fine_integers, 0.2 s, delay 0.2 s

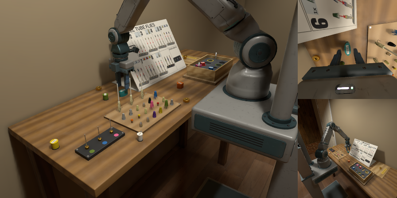R 559 124 50, 1 -1 -100, -100 7 -1, 39. Base. Camera -131 835 480, 54 -71 -46, -80 -60 -3
55922,12367,5018,-21464,22928,-130,3936,0,0,0

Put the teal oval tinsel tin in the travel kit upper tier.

55864,12366,3974,-21460,22927,-131,3936,3,1,3
